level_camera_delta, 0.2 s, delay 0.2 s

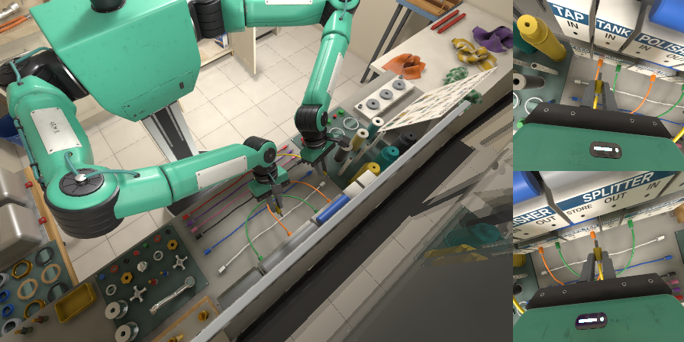R 59 698 230, 26 87 -42, -85 0 -53, 15. L 221 700 354, 34 88 -35, -72 0 -70, 15. Base. Camera 923, 0 89 45, 100 0 0

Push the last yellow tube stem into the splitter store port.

R535512476500489499485 L523511465499508500485
